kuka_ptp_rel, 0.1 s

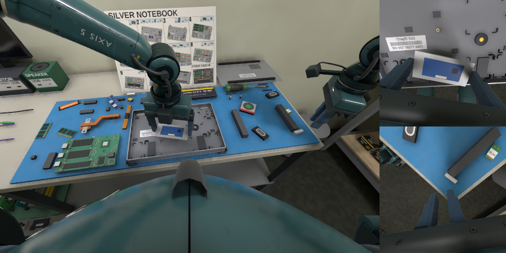R joints 99 77 -99 111 -88 90 -32, 398 -372 99, 0 0 -100, 92 -39 0, 17. L joints 123 14 -129 111 -65 54 68, 386 53 75, 0 0 -100, -15 -99 0, 99. Torso joints 370. Base. Head 0 52. Camera 105 0 442, 62 0 -78, 0 -100 0

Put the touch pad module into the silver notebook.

L: PTP_REL {A1 0.48, A2 -1.21, A3 -0.58, A4 0.95, A5 -0.04, A6 -1.49, A7 5.86}
L: GRIP(87.0)
